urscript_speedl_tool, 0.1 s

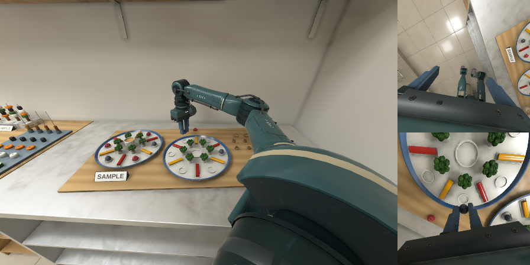R -72 338 569, 1 100 0, -65 0 -76, 21. L -506 57 55, 0 100 0, 66 0 75, 110. Base. Head -49 32. Camera 425, 0 52 85, 100 0 0

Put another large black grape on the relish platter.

speedl(in_tool([-0.003, 0.001, 0.072, 0.00, 0.00, 0.00]), a=5) # right
rq_move(210) # right
speedl(in_tool([0.000, 0.000, 0.000, 0.00, 0.00, 0.00]), a=5) # left
rq_move(0) # left
set_base([0.000, 0.000, 0.00])
set_head([0.00, 0.00])
